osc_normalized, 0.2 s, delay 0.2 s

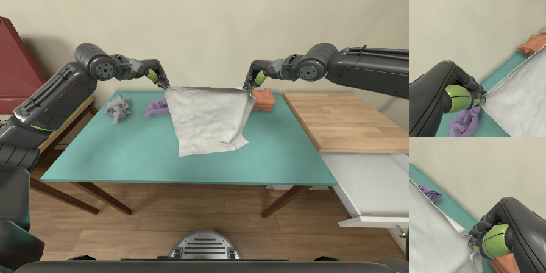R 599 -161 1108, 29 31 -91, 85 35 39, 0, tips 14 35 125, 20 48 125, 5 49 127, -12 47 121, -28 49 109. L 599 157 1109, 30 -30 -90, -85 33 -40, 0, tips 16 -47 125, 23 -55 127, 4 -46 125, -13 -47 121, -27 -49 109. Base. Head 0 48. Camera 102 0 1369, 67 0 -74, 0 -100 0

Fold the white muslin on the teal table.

[0.108, 0.000, -0.119, 0.000, 0.000, 0.000, 1.00, 0.000, 0.000, 0.000, 0.000, 0.000, 0.000, 0.000, 0.000, 0.000, 0.000, 0.000, 0.000, 0.000, 0.000, 0.000, 0.110, 0.005, -0.124, 0.000, 0.000, 0.000, 1.00, 0.000, 0.000, 0.000, 0.000, 0.000, 0.000, 0.000, 0.000, 0.000, 0.000, 0.000, 0.000, 0.000, 0.000, 0.000, 0.000, 0.000, 0.000, 0.000, 0.000]
